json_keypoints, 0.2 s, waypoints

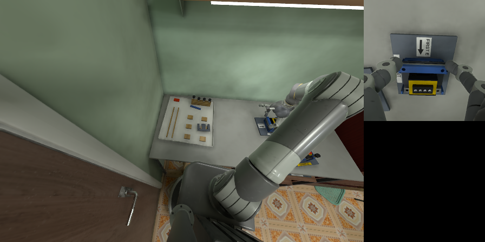R 613 -327 96, 1 0 -100, 98 20 1, 76, tips 0 -51 176, 30 125 157, 0 48 178, -30 125 157. Base. Camera 7 173 835, 52 13 -85, 24 -97 0
{"arm": {"points": [612.0, -327.1, 215.9, 566.6, -336.4, 95.4, 660.3, -317.7, 96.5], "thumb": [0.0, -51.3, 176.2], "index": [30.3, 124.7, 156.7], "middle": [0.0, 47.6, 177.9], "ring": [-30.3, 124.7, 156.6]}, "base": [0.0, 0.0, 0.000]}

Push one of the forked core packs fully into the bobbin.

{"arm": {"points": [610.3, -323.5, 200.8, 574.9, -330.4, 80.0, 650.3, -315.9, 81.6], "thumb": [0.0, -47.3, 176.2], "index": [30.3, 124.7, 157.7], "middle": [0.0, 42.6, 177.9], "ring": [-30.3, 124.7, 157.6]}, "base": [0.1, 0.0, 0.000]}
